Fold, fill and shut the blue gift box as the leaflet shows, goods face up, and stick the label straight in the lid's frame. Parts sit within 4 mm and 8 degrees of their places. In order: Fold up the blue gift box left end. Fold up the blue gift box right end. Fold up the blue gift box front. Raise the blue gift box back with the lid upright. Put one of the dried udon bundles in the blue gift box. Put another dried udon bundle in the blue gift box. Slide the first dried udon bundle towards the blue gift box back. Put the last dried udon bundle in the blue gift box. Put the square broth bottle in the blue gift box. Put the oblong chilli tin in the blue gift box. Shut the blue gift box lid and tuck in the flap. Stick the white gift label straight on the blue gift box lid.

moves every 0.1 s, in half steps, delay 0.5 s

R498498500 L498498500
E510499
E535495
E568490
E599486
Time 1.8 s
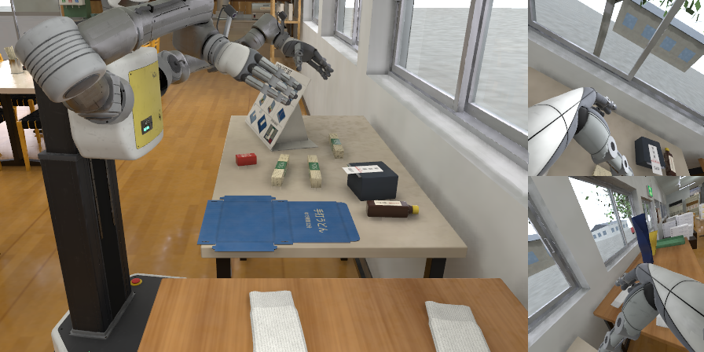C523 R513546485581557512521491403104t509490633i525612635m507613635r489613631e423526431 L544562636530554422415479452104t509510633i525388635m507387635r489387631e452567725

E617483
E618483
E601486
E568491
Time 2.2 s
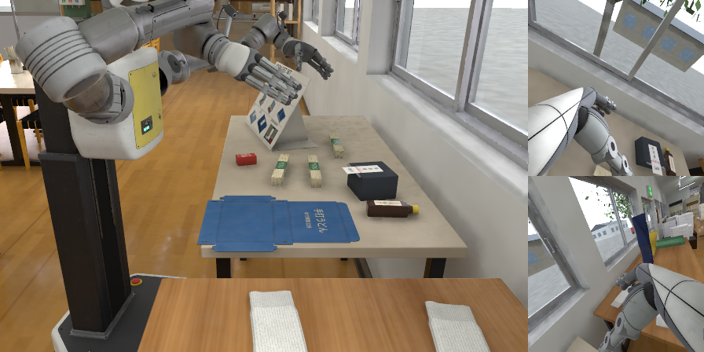C523 R513546485581557512521491403104t509490633i525612635m507613635r489613631e423526431 L544562636530554422415479452104t509510633i525388635m507387635r489387631e452567725

hold
hold
hold
hold
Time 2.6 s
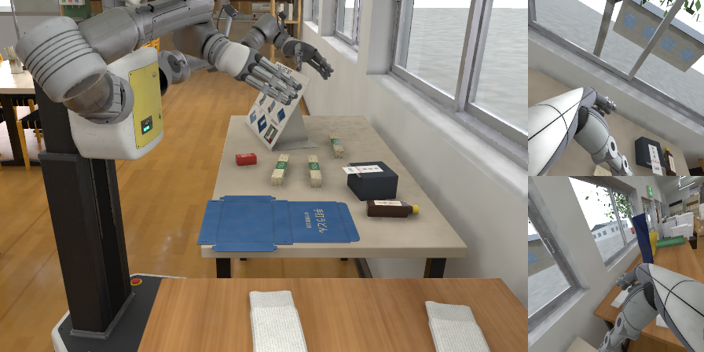C523 R513546485581557512521491403104t509490633i525612635m507613635r489613631e423526431 L544562636530554422415479452104t509510633i525388635m507387635r489387631e452567725

hold
hold
hold
Li499500500m500503500
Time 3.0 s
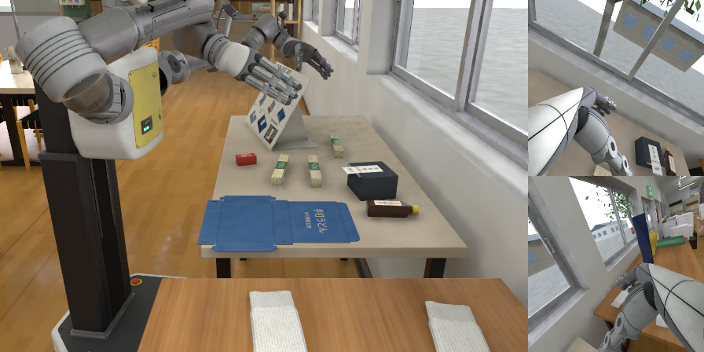C523 R513546485581557512521491403104t509490633i525612635m507613635r489613631e423526431 L544562636530554422415479452104t509510633i525388635m507387635r489387631e452567725

Li497500500m499521497r499514501
Li494500500m499551481r499542493
Li493500500m500558455r500565464
Lm501540451r501551445
Lm501514466r502525454
hold
Lr501501493
Lr500499495
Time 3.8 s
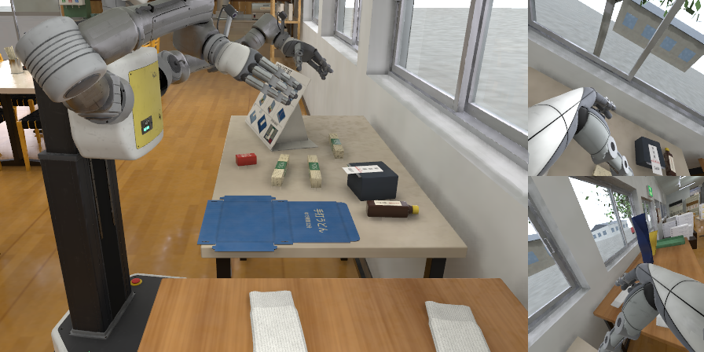C523 R513546485581557512521491403104t509490633i525612635m507613635r489613631e423526431 L544562636530554422415479452093t509510633i522388635m506413631r488405632e452567725

Ri499500500m500497500 Lr500499496
Ri497500500m499479497r499486501
Ri494500500m499449481r499458493
Ri493500499m500441454r500435464
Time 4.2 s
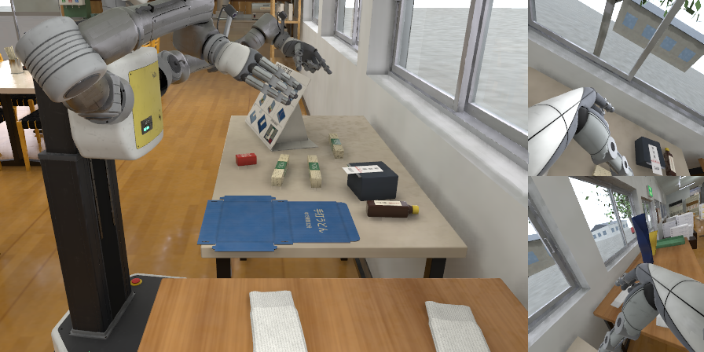C523 R513546485581557512521491403104t509490633i525612635m507613635r489613631e423526431 L544562636530554422415479452073t509510633i517389635m506453581r489457577e452567725

Rm501460451r501449445
Rm501486467r502475454
Rm501499489
Rm500500496r501499493
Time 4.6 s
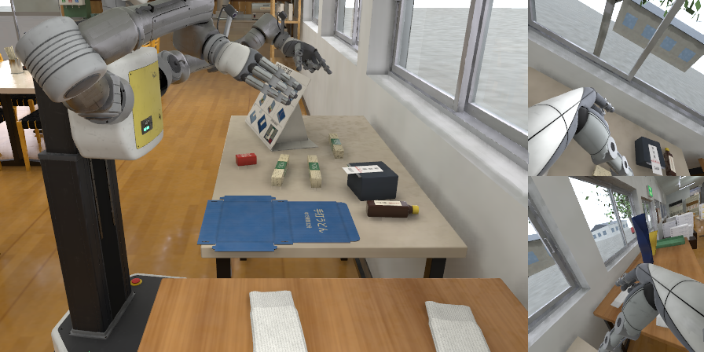C523 R513546485581557512521491403103t509490633i524612635m506606635r488610632e423526431 L544562636530554422415479452073t509510633i517389635m506453581r489456572e452567725

Rr500501495
hold
R497492498e502494501 L496492499e503494499
R497480498e502482501 L496478499e503482499
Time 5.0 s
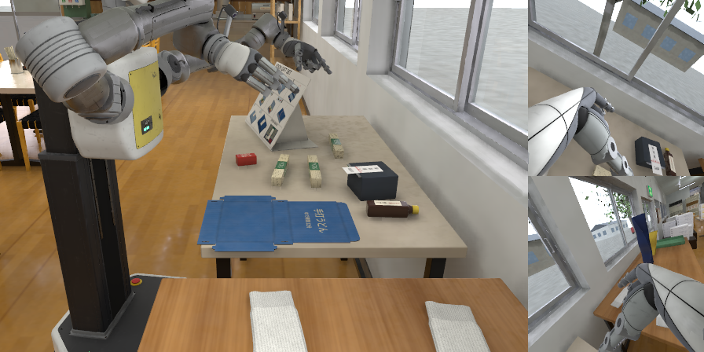C523 R513546485581557512521491403074t509490633i517612634m506547584r489544581e423526431 L544562636530554422415479452073t509510633i517389635m506453581r489456572e452567725

R497466501e503468499 L497464501e503468499
R497454501e504460501 L497454501e504460498
R497446501e502456501 L498446499e506454499
R497450501e502460501 L498450499e506456499
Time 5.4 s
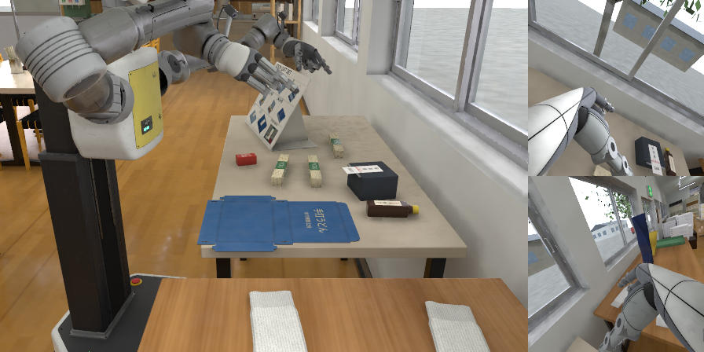C523 R513546485581557512521491403074t509490633i517612634m506547580r489544572e423526431 L544562636530554422415479452073t509510633i517389635m506453581r489456572e452567725

R498460499e503464499 L497460501e504464498
R498464499e503462499 L497462501e503466499
R497460501e503460499 L498460499e503462499
R496458499e503460499 L497458501e503460499
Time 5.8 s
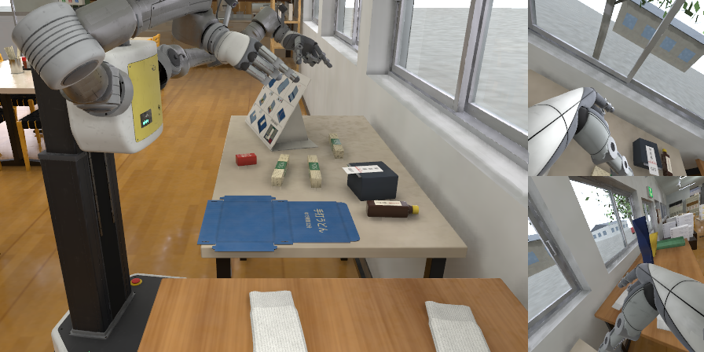C523 R513539485581557512521491403074t509490633i517612634m506547580r489544572e423519431 L544555636530554422415479452073t509510633i517389635m506453581r489456572e452560725

R496456499e503458499 L496454499e503458499
R498454499e502456501 L496454499e503458499
R498456499e502460501 L497456501e504460498
R497460501e503464499 L497460501e504464498
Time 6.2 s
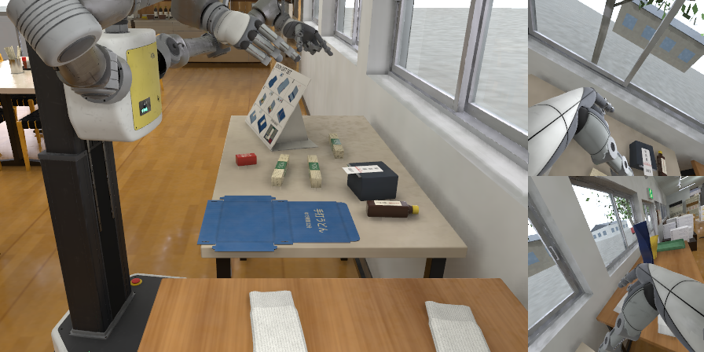C523 R513530485581557512521491403074t509490633i517612634m506547580r489544572e423511431 L544546636530554422415479452073t509510633i517389635m506453581r489456572e452551725

R497464501e503464499 L498462499e504466498
R497466501e503464499 L498466499e503468499
R497472498e503466499 L497472501e501472498
R497484498e504480498 L496484499e500484500
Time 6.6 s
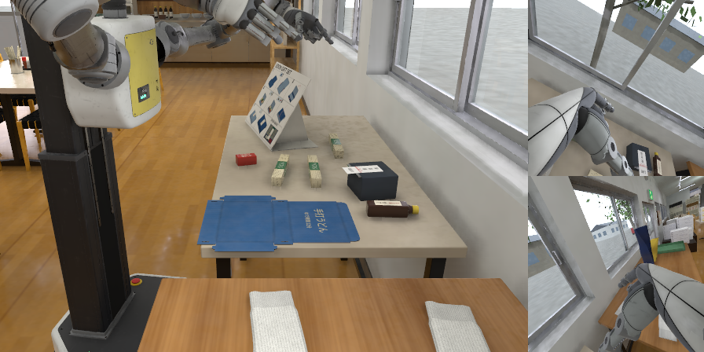C523 R513520485581557512521491403074t509490633i517612634m506547580r489544572e423501431 L544537636530554422415479452073t509510633i517389635m506453581r489456572e452541725

Re503494499
hold
hold
hold
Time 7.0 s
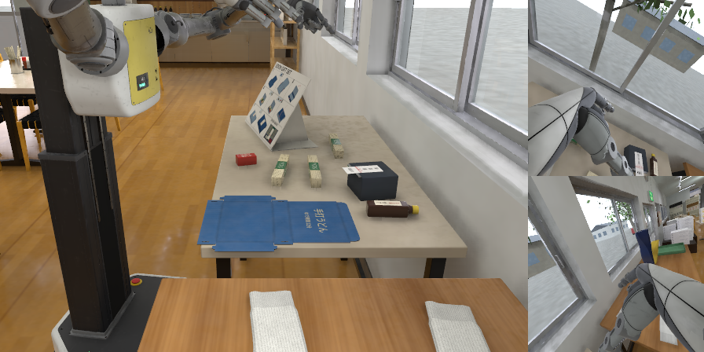C523 R513512485581557512521491403074t509490633i517612634m506547580r489544572e423493431 L544529636530554422415479452073t509510633i517389635m506453581r489456572e452533725

hold
B499499499
B496491496
B491479491
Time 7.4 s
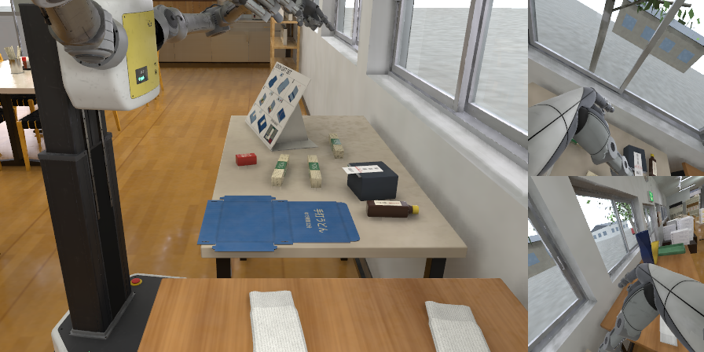C523 R513511485581557512521491403074t509490633i517612634m506547580r489544572e423490431 L544527636530554422415479452073t509510633i517389635m506453581r489456572e452531725

L494494491 B485466485
B480455479
B477449477
B476448476
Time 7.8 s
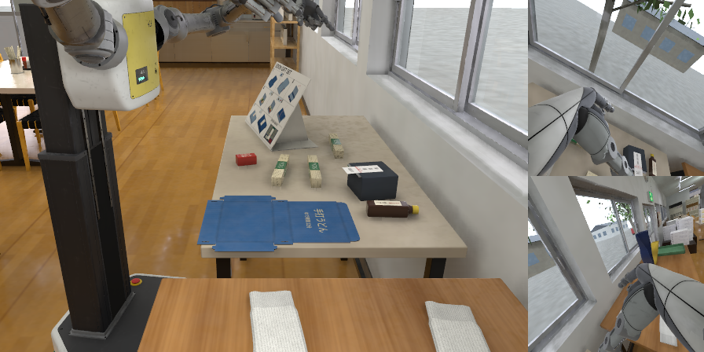C523 R513511484581557512521491403074t509490633i517612634m506547580r489544572e423490431 L544527636530554422415479453073t509510633i517389635m506453581r489456572e452531724

B477451477
B481458481
B486469486
B492483492
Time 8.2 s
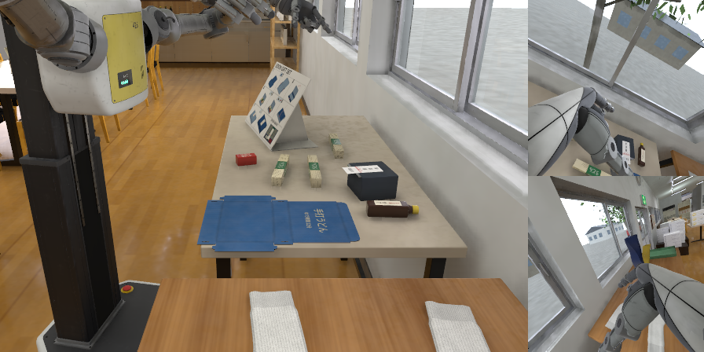C523 R498511463582557507516491402074t509490633i517612634m506547580r489544572e407490417 L537527612526554420412479457073t509510633i517389635m506453581r489456572e451531709

hold
hold
hold
hold
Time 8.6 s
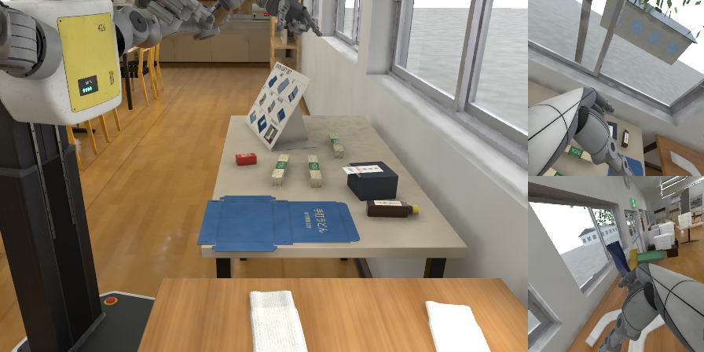C523 R478511437582557503510491401074t509490633i517612634m506547580r489544572e385490397 L526526584521554419410479462073t509510633i517389635m506453581r489456572e446531686

hold
hold
hold
hold
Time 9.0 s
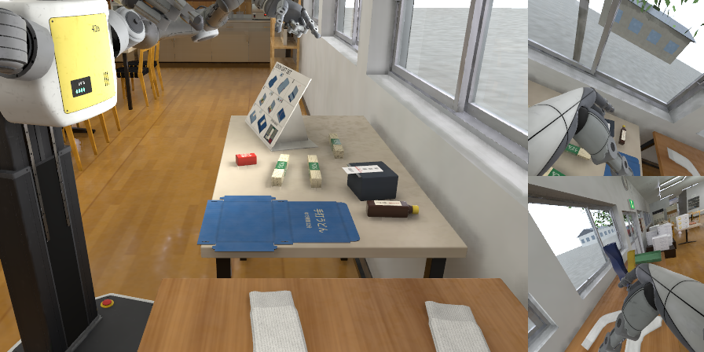C523 R477511436582557502509490401074t509490633i517612634m506547580r489544572e381490393 L526527582520554418410479463073t509510633i517389635m506453581r489456572e445532681

hold
hold
R509526500524502501500t500503501i499495502 L503514499506508496500t500497501i499501501
R522556500549506505500t501506501i499490502 L510534498513516491500t501494501i499505501
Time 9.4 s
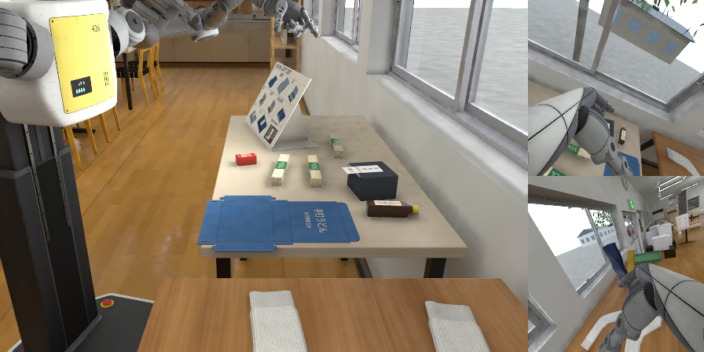C523 R476511435582557502509491401074t509490633i517612634m506547580r489544572e380490393 L525527581521554419409479463073t509510633i517389635m506453581r489456572e445531681

R530580502568512507500t502509500i500487501 L518548496519522489500t501491501i499508501
R533596505580516511500t502510500i500488500 L521556493522526487500t502490500i500509500
R532608512589520514500t501510500i500491498 L521562490524532483500t501491500i500510500
R529616519595524516500t502510498i500492495 L516564490525534481500t501491498i500510497
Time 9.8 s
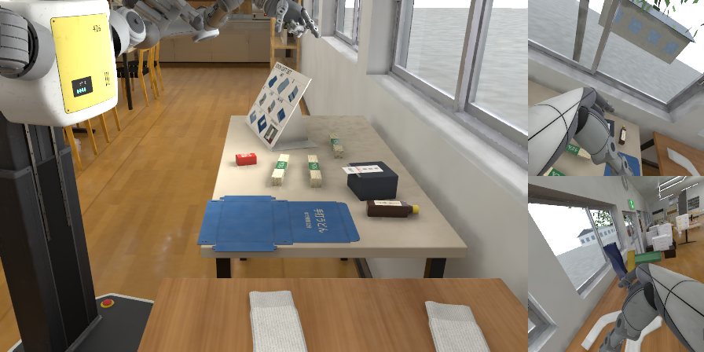C523 R477511436582557503509493401074t509490633i517612634m506547580r489544572e380490393 L526527582520555419409480464073t509510633i517389635m506453581r489456572e445531681

R521620529595528516500t502510495i500491492e510554489 L511564487524534479500t502491495i500510494
R518622536594532518500t502510491i500491490e510560489 L507564486523534476500t502490492i500510491
R512620547594534522500t502510490i500490493e514572489 L507562486522534473500t502490490i500509491
R509618554593534524500t502510493i500496496e513582491 L504560484521534471500t502490493i500504495
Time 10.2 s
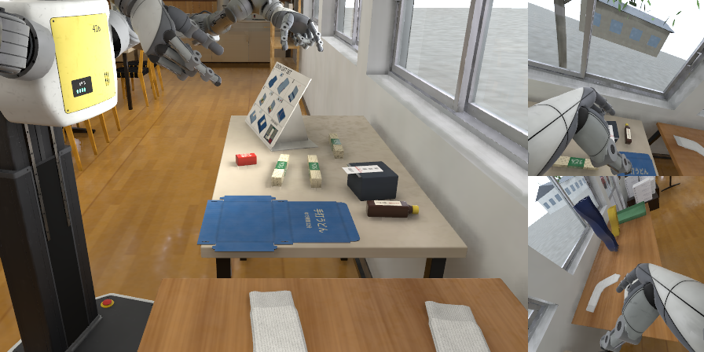C523 R484530438580555525497544410055t510501634i516597636m506547580r489544572e383497391 L530539581511565425403492479057t510499634i516400636m506453581r489456572e446535680

R505612561591536523500t502507497i501496499 L500558482521534471500t501497496i501504497
R502606568591538523500t500500499i500497500 L496558482519532471500t500499499i500504499
R501594574591538523500 L493554483517530471500i500504499
R502584577589540524500t500499500 L491554482517528471500t500499500i500502500
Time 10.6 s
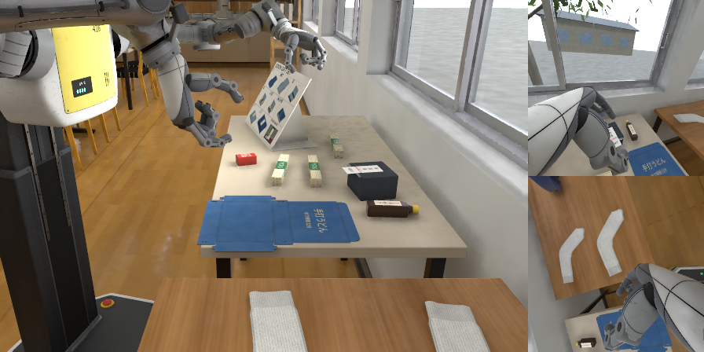C523 R489556445581542541473589463035t513515627i516584626m506547580r489544572e385509389 L533554578505577436401510505037t513486628i516414628m506453581r489456572e448541678

R507572575587544523500t500503500 L489552481516526472500t500497500
R511562572587548523500t501504500 L487552482515524474500t500499501i500502500
R516550566585550522500t500501500i500498499 L482552482514522476500t500495499i501507498m500500498r500500498
R521542557582554523500t500504499i501494498m500500498r500500498 L479552480513522478500t500499500i500499500m500500499r499500500
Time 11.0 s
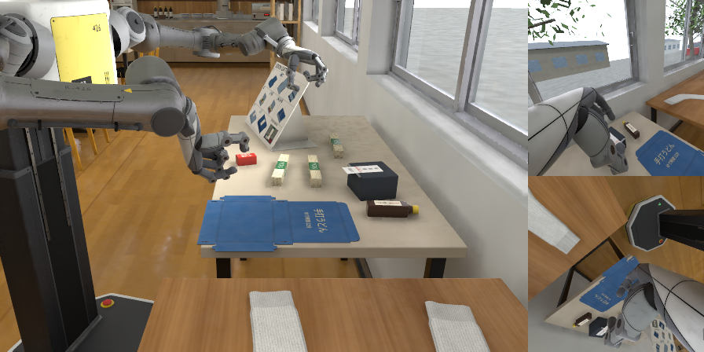C523 R491579459586529541456582535026t515521622i517578624m506547580r489544572e387527387 L533567575507585447410528533029t514481622i517420624m506453581r489456572e449546677

R527536545579558526500t500501500i500501500m500499500r500500499 L474552480514520480500t500499499i500501500r499500500
R530534538576562527500i500502501m500500501 L470556480515516483500i499496501m500500501r500500501
R532538530572564531500m500500501r500500501 L466560479515514487500
R532542525568564539500 L461562476513514491500i500498500
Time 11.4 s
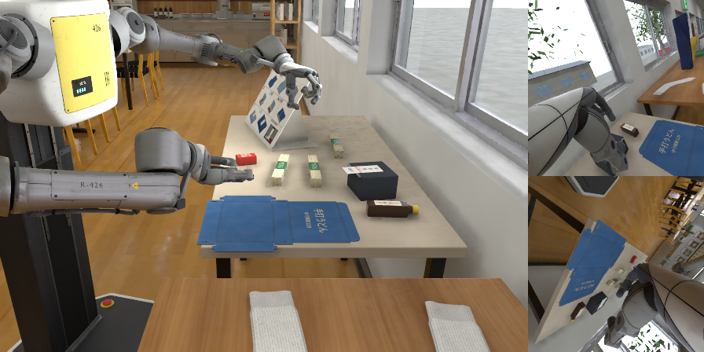C523 R494594474593525527466532588024t515523622i517578624m506547580r489544572e387555392 L531579571516588456425540553026t515479623i517422624m506453581r489456571e448552675

R527548527562564547500 L454564475513514496500
R520556532558562554500 L449570472513512500500
R506560546552558562500 L441574470515510505500
R492560561546550570500 L434576471516510508500
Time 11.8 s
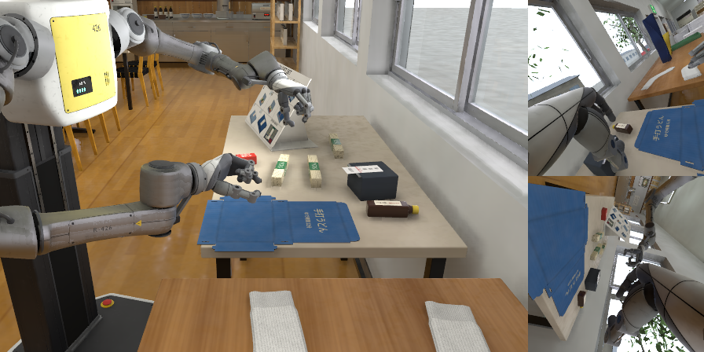C523 R501603482593537502508474596022t515524622i517577624m506547580r489544571e383584405 L526592567523590464440543567024t515478622i517422623m506453580r489456571e447559674

R477550573538540572500 L430576474516508513500
R465536579528528570500 L428572478515506514500
R460518572519516561500 L437558482514506512500
R460504558510508547500 L449542486511504510500
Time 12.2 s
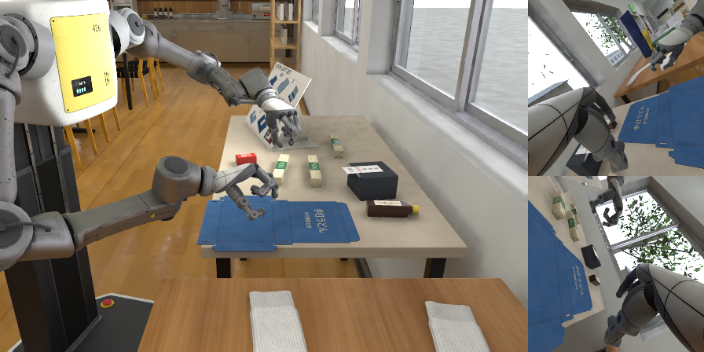C523 R506616487569571489562450561022t515524622i517577624m506547580r489544571e389597418 L516607562522593471447536577025t515478622i517421623m506453580r489456571e446568671

R474498534505504530500 L469524491
R490496515502502514500 L487510496503500504500
R496496503
hold
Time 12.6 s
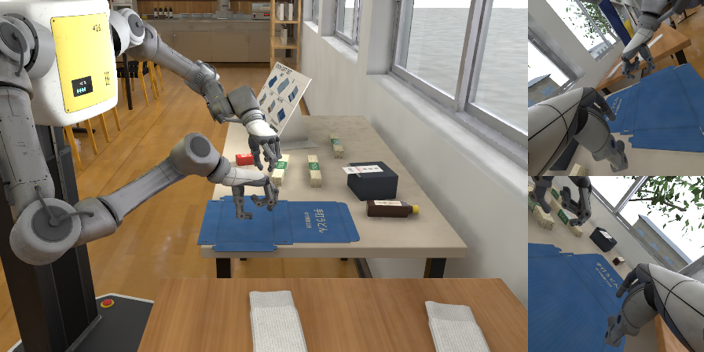C523 R499628502522597498593479530022t515524622i517577624m506547580r489544571e403602431 L501624557513597481449523583025t515478622i517421623m506453580r489456571e444576667

hold
hold
hold
hold
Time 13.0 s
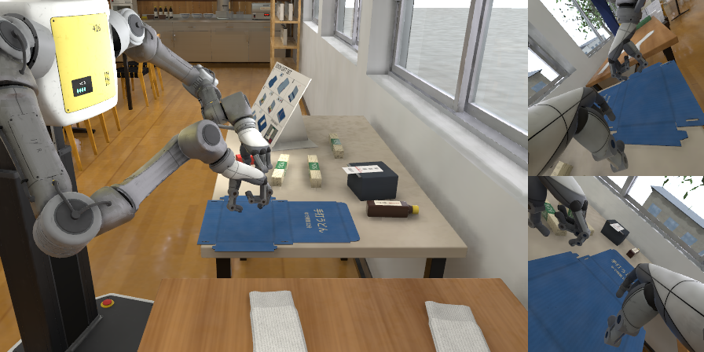C523 R494629509503600501596497527022t515524622i517577624m506547580r489544571e411601436 L496629556509598485449517585025t515478622i517421623m506453580r489456571e443580665

R496496498 L496496498
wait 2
L496498498
hold
R496502498 L496500498
R491514496 L493510496
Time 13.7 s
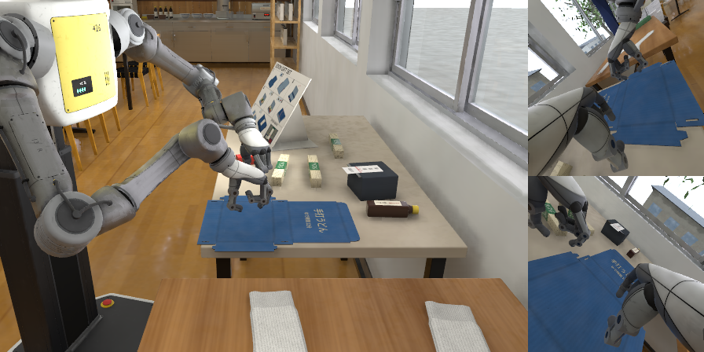C523 R494628509503600501596497527022t515524622i517577624m506547580r489544571e411601436 L496628556509599485449517585025t515478622i517421623m506453580r489456571e443579665

R487526494 L490522493
R486530493 L489526490
R487530494 L488526492
R491526496 L492524494
R495524497 L496520496
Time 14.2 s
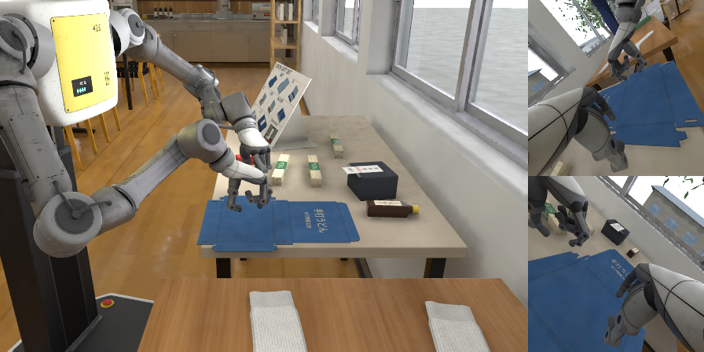C523 R493629509503600501596497527022t515524622i517577624m506547580r489544571e411601436 L496629555509599485449517585025t515478622i517421623m506453580r489456571e443580665

R498522499 L497518496
R498520499 L496516498
R498520499 L496516498
R498518499 L497516496
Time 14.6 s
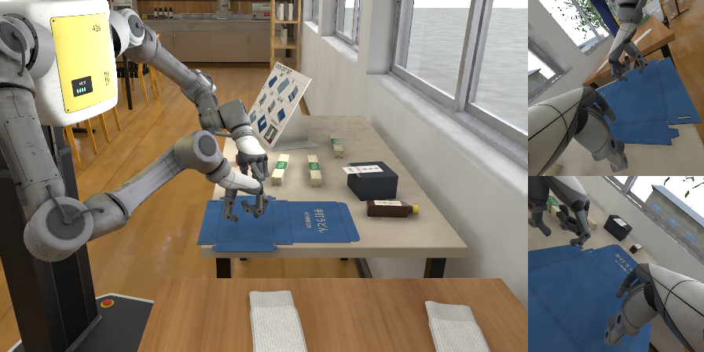C523 R491636508503600501596497527022t515524622i517577624m506547580r489544571e407603436 L494635554508599485449517585025t515478622i517421623m506453580r489456571e441584663

R496514500 L499510497
R496514500
R497514501
Rt500500502i499500500 Lt500500501
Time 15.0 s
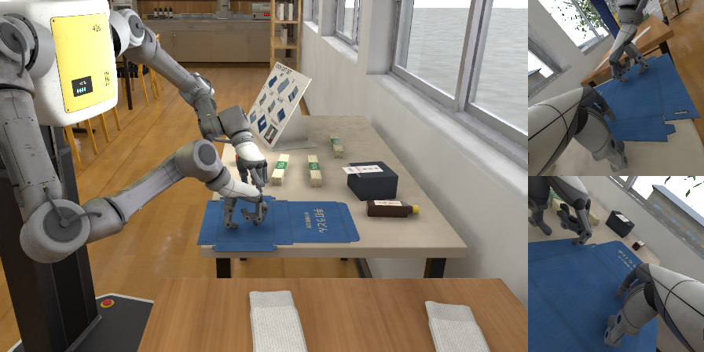C523 R491641507503600501596497527022t515524622i517577624m506547580r489544571e405605437 L494639553509599485449517585025t515478622i517421623m506453580r489456571e440586661

Ri499500501
Rt500501503
hold
hold
Rt500501503 L499502493
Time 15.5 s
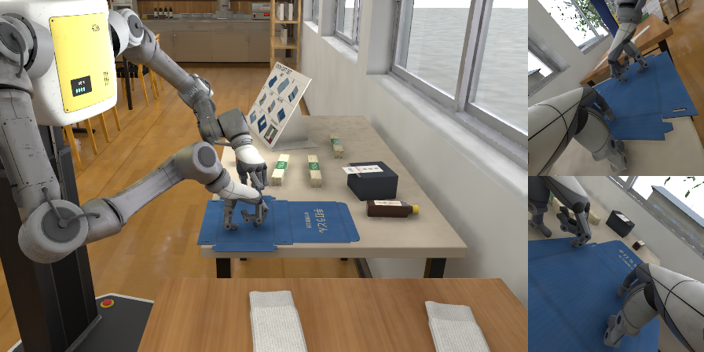C523 R491641507504600501596496527023t515523621i517578623m506547580r489544571e404605437 L493640553509599485449517585024t515477622i517421623m506453580r489456571e439588661

L499502488
L500502487
Ri500501500 L500502487
L499502488t500500501
L498502490t500498501
L497500492t501496501
